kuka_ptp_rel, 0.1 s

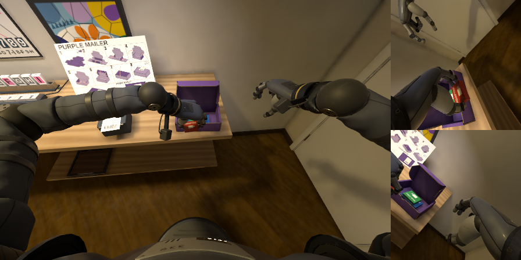R joints 53 70 -45 134 49 -66 48, 501 -228 1018, 30 8 -95, 92 24 31, 57, tips 15 11 124, 24 82 126, 6 83 126, -10 40 66, -21 39 59. L joints 79 37 -84 115 66 -55 -3, 490 16 923, 29 5 -96, -19 98 0, 49, tips 16 -13 125, 24 -77 125, 6 -77 125, -10 -43 56, -22 -41 51. Torso joints 655. Base. Head 0 52. Camera 125 0 1359, 62 0 -79, 0 -100 0

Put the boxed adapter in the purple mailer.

R: PTP_REL {A1 -0.01, A2 -0.04, A3 -0.03, A4 0.03, A5 -0.08, A6 -0.04, A7 0.04}
R: GRIP(57.0)
L: PTP_REL {A1 0.08, A2 -2.09, A3 -1.29, A4 -3.16, A5 2.36, A6 1.84, A7 -4.51}
L: GRIP(34.2)
